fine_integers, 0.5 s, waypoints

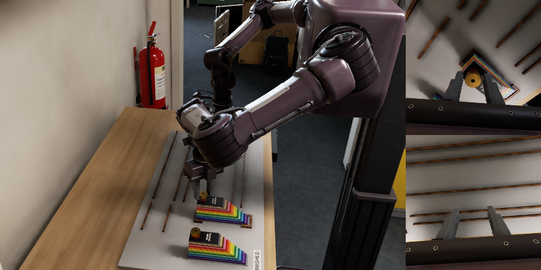R 360 -222 894, 0 0 -100, 2 -100 0, 48. L 380 58 848, 0 1 -100, -78 -62 0, 34. Base. Camera 262 1047 1632, 11 -86 -50, -99 -14 3
35994,-22238,89390,-31405,-317,-57,4809,37970,5792,84759,-28219,13643,82,3447,0,0,0

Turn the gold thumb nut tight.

35965,-22235,89363,-31406,-320,-54,4809,37951,5923,84662,-28228,13628,52,1977,3,-6,2
